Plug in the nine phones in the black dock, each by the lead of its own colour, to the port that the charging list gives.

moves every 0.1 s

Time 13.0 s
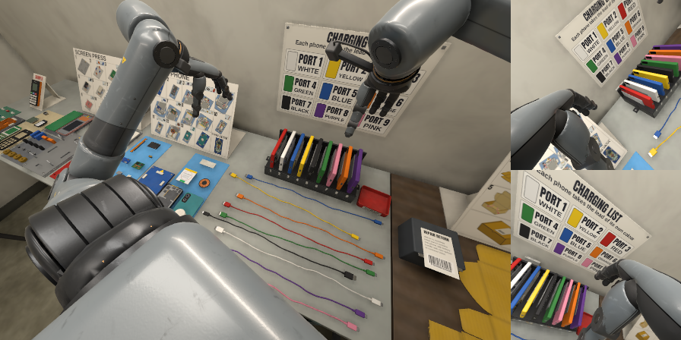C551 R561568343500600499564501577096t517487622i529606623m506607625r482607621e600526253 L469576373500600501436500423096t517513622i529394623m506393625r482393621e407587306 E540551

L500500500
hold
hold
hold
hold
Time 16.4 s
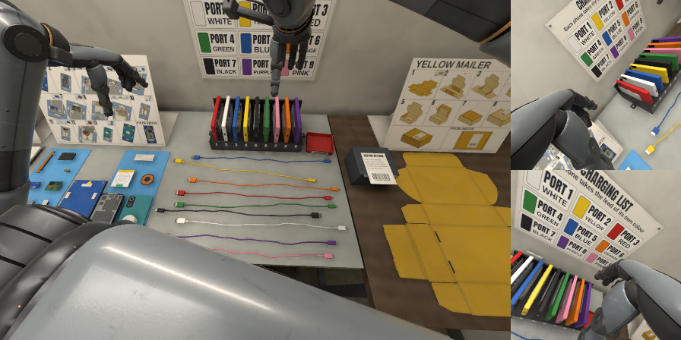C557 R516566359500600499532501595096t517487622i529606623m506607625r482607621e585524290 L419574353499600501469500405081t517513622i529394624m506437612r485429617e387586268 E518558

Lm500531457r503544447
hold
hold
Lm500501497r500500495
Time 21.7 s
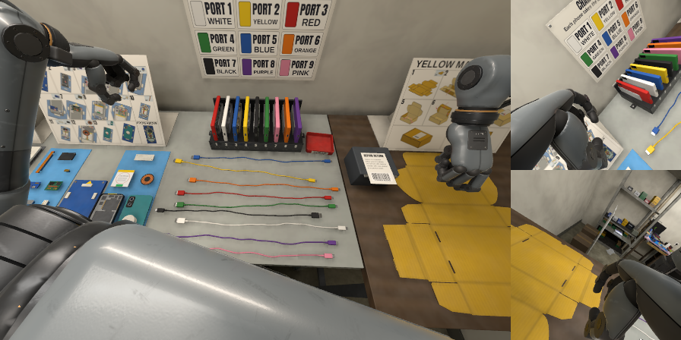C557 R616601310508600499489500401013t517526608i526567609m506544575r487540567e615518258 L419574353499600501469500405013t517474608i526433609m506456575r487460567e387586268 E518558

R500501500
R500500500
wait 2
L500500501
L501501503501499500500
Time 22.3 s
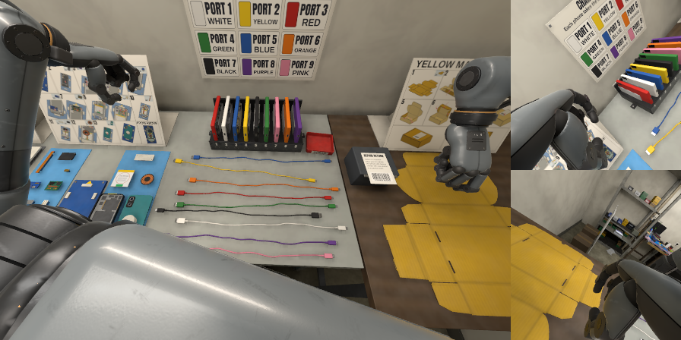C557 R616601310508600499489500401013t517526608i526567609m506544575r487540567e615518258 L419574353499600501469501405013t517474608i526433609m506456575r487460567e387585268 E518558

L501502505502498501500e498497497
L501504508503496501500e496494496
L502506511504495501500e495493495
L503508514505495502500e495493495
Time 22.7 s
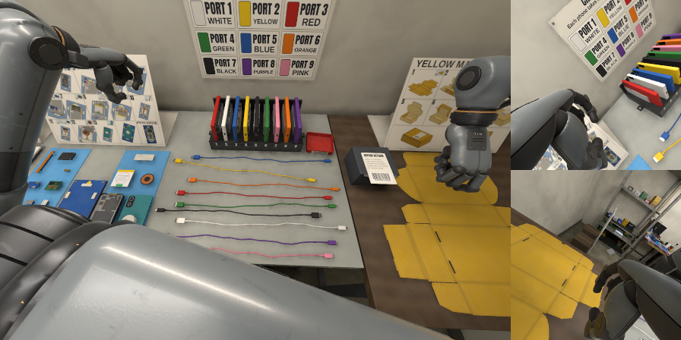C557 R616601310508600499489500401013t517526608i526567609m506544575r487540567e615518258 L420576357498600505475505403013t517474608i526433609m506456575r487460567e385583267 E518558

L504509516506495502500e495491494
L505510517507495502500e494490493
L506513518509495502500e494489492
L509515518510497503500e493487491
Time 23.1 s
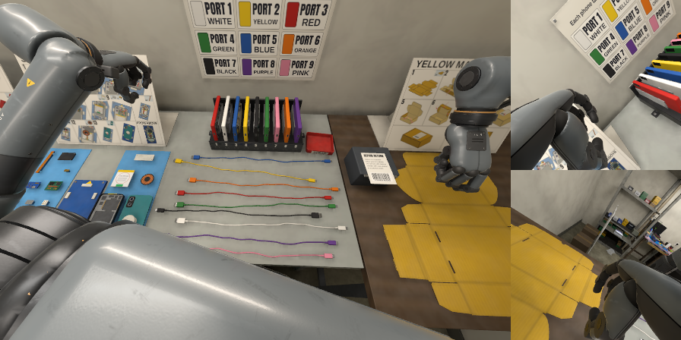C557 R616601310508600499489500401013t517526608i526567609m506544575r487540567e615518258 L422581365493598516481515403013t517474608i526433609m506456575r487460567e383579264 E518558

L513518516510499503500e492484491
L518521513511502502500e493483491
L523525509511505501500e493483491
L528529504510509501500e493482492
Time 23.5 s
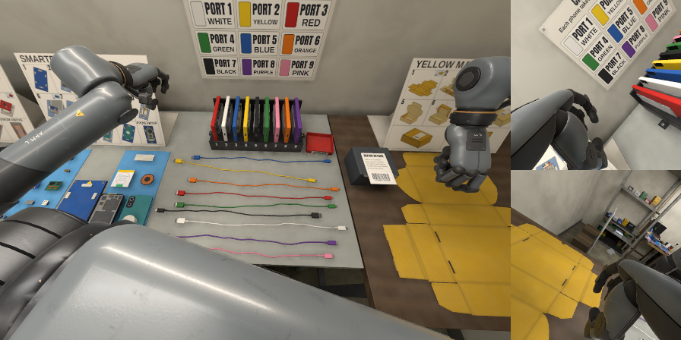C557 R616601310508600499489500401013t517526608i526567609m506544575r487540567e615518258 L431590371491595531476528407013t517474608i526433609m506456575r487460567e379571261 E518558

L535534497509514500500e494481494
L542538487507519499500e495481495
L548542476504523498500e495481497
L553544465501528497500e497482503
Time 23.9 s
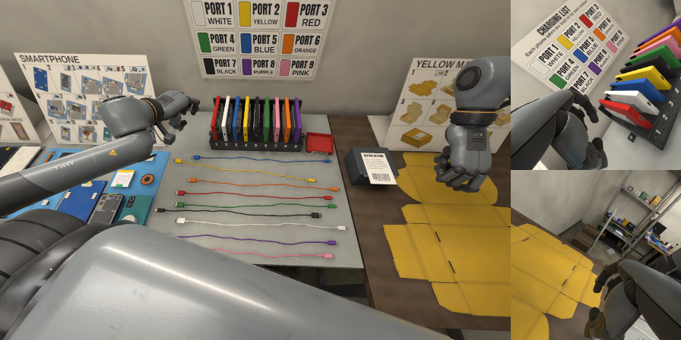C557 R616601310508600499489500401013t517526608i526567609m506544575r487540567e615518258 L450607365503592540451536421013t517474608i526433609m506456575r487460567e377563260 E518558

L555544456500533497500e498486506
L554541450500537497500e500489512
L550535449502541498500e501492517
L544527452506543499500e503492524
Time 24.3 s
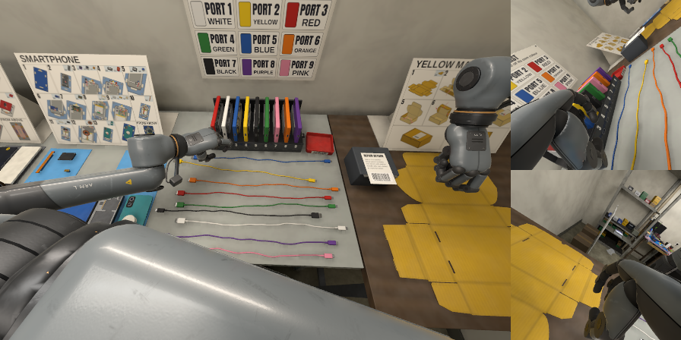C557 R616601310509600499489500401013t517526608i526567609m506544575r487540567e615518258 L474623343525591534417538460013t517474608i526433609m506456575r487460567e377558265 E518558

L536519459511542499500e504494526
L526515463514542499500
L517512465514541498500
L508511466514540498500e507490527
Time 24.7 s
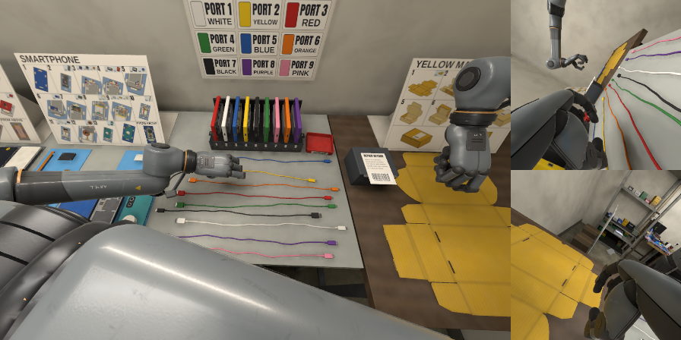C557 R616601310509600499489500401013t517526608i526567609m506544575r487540567e615518258 L485630327546583530412541523013t517474608i526433609m506456575r487460567e379557275 E518558

L500509466514538497500e507487525
L493506466512537495500e507488522
L488502467509535495500e507487519
L485497469505532497500e506486517
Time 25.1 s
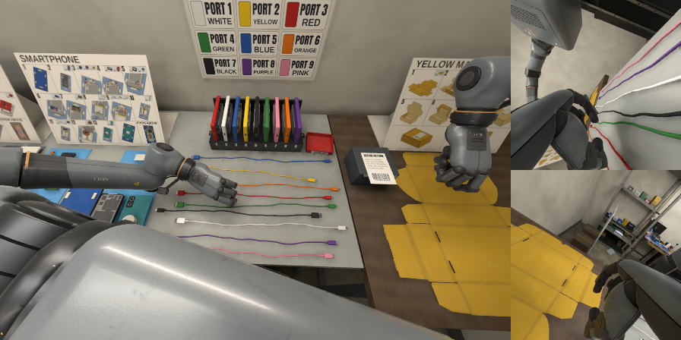C557 R616601310508600499489500401013t517526608i526567609m506544575r487540567e615518258 L482632311563576514439537570013t517474608i526433609m506456575r487460567e382551284 E518558

L484493471501530499500e505487515
L484490473498527503500e506491512
L484488475496524508500e506490511
L483488477495522514500e505488511
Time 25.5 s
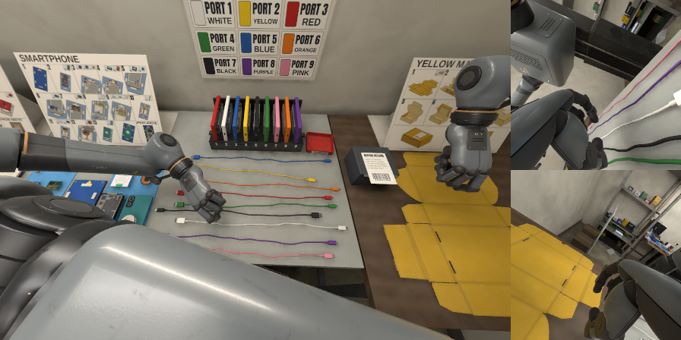C557 R616601310508600499489500401013t517526608i526567609m506544575r487540567e615518258 L474628299558581488467537587013t517474608i526433609m506456575r487460567e384545289 E518558

L482489482496519518500e505490510
L480491487498516521500e505491509
L479492491500513522500e504491507
L479493496502511522500e504491507
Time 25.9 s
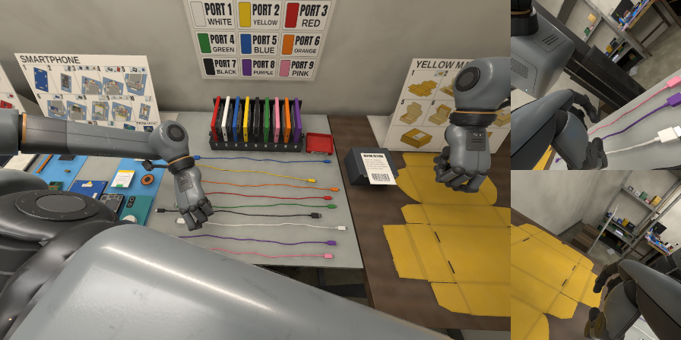C557 R616602310508600499489500401013t517526608i526567609m506544575r487540567e615518258 L464625293527594477476529593013t517474608i526433609m506456575r487460567e386541292 E518558

L479494499504508522500
L480494502505506521500
L481494504505505519500
L484495506506504516500e503494504
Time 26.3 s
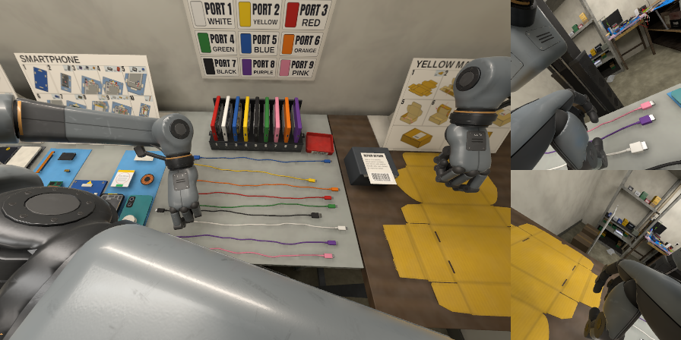C557 R616601310508600499489500401013t517526608i526567609m506544575r487540567e615518258 L454623294497599484477515596013t517474608i526433609m506456575r487460567e387538294 E518558

L486496506506502513500e502493502
L489496505505501511500e502495502
L492497504504501509500
L494498503503501506500
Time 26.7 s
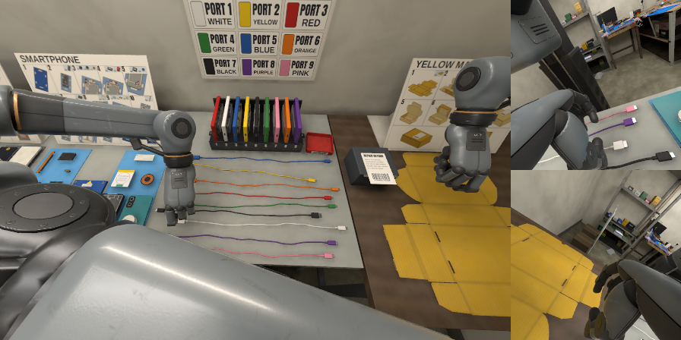C557 R616601310508600499489500401013t517526608i526567609m506544575r487540567e615518258 L449622297481598491478504597013t517474608i526433609m506456575r487460567e388536295 E518558

L497498502501500503500
hold
L500500500
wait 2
L500506499
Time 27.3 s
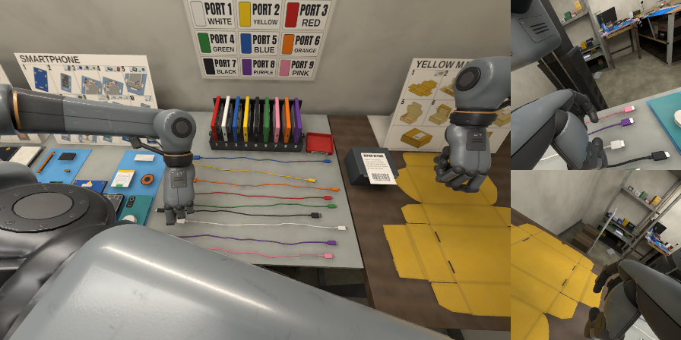C557 R616601310508600499489500401013t517526608i526567609m506544575r487540567e615518258 L448621297480598492477504597013t517474608i526433609m506456575r487460567e388536295 E518558

L500514499
L500522500
L500527501501501500500
L499522500
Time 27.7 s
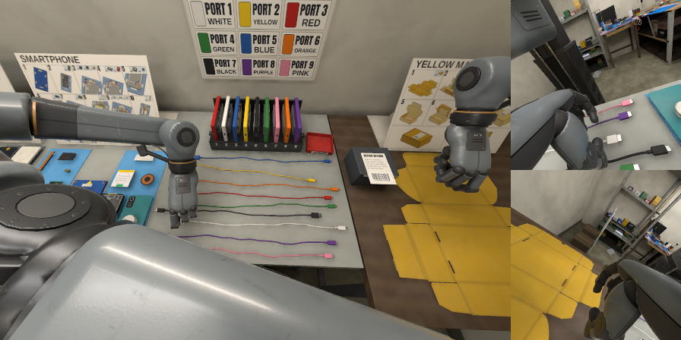C557 R616601310508600499489500401013t517526608i526567609m506544575r487540567e615518258 L448630297480598492478504598013t517474608i526433609m506456575r487460567e389541298 E518558

L500514499
L500506499
hold
hold
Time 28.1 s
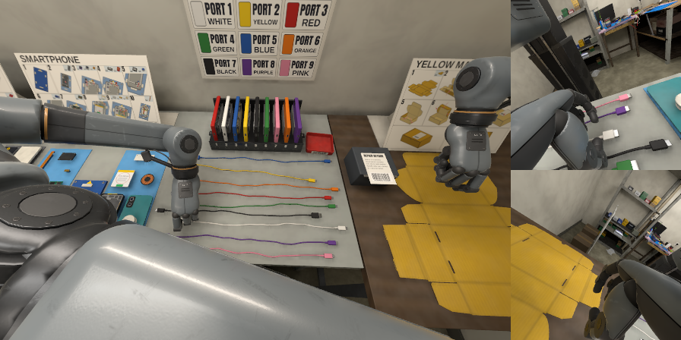C557 R616601310508600499489500401013t517526608i526567609m506544575r487540567e615518258 L448634297480598492478503598013t517474608i526433609m506456575r487460567e390543299 E518558

L500502500t500499499
L500504499t500497499i500503499m500500499r500500499
L500509497t500498500i500502500m500500499r500501500
L500512497t500498499i500502499r500500499
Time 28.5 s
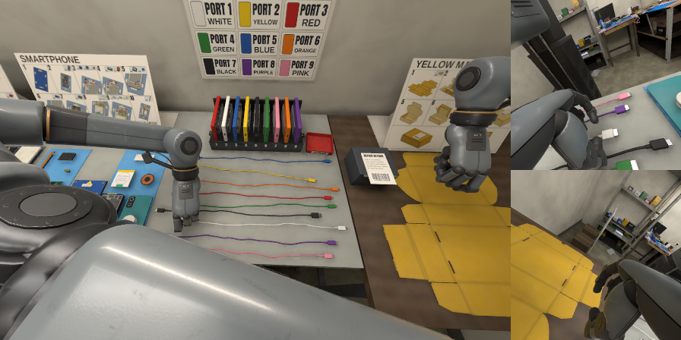C557 R616601310508600499489500401013t517526608i526567609m506544575r487540567e615518258 L448636296480598492478503598010t517472607i526435609m506456574r487460566e390544299 E518558

L500515497t501496499i500503499m500500498r500500498
L499515496t500501500i500499500m500500501r500500501
L497513497i500499501r500500501
L496508499
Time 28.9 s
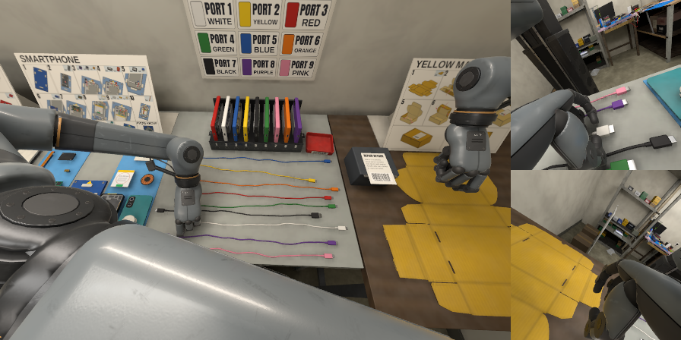C557 R616601310508600499489500401013t517526608i526567609m506544575r487540567e615518258 L448642295480598492478503598010t518472607i526435609m506456575r487460566e391547300 E518558

L496504500
L496502500
Lt500500501
hold
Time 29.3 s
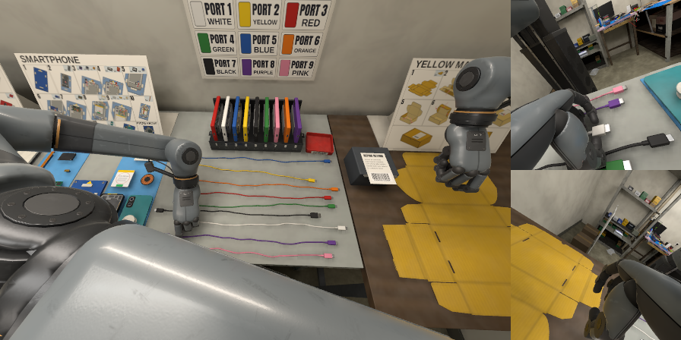C557 R616602310508600499489500401013t517526608i526567609m506544575r487540567e614518258 L446643295480598493478503598010t517472607i526435609m506456575r487460566e390547300 E518558

Lt501498501i500503500
Lt500496501i499505500
L499501500i499505500
Lt500497500i499505499
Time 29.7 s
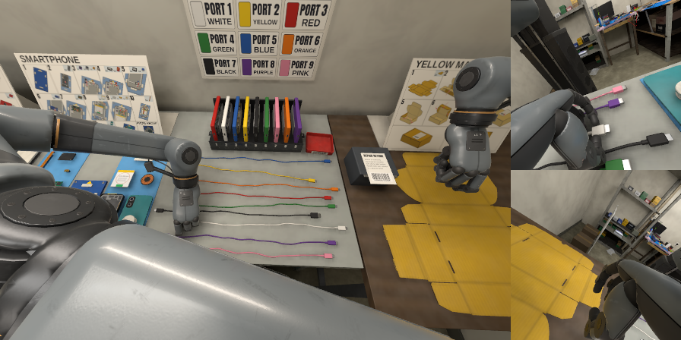C557 R616602310508600499489500401013t517526608i526567609m506544575r487540567e615518258 L446643295480598493478503598005t517470608i525440609m506456575r487460566e390547300 E518558

Li499506500
Lt501501500i500502499
Lt501495498i500506497m500500498r500500498
Lt501490496i499510494m500500497r500500497
Lt502489496i499511494m500500497r500500497
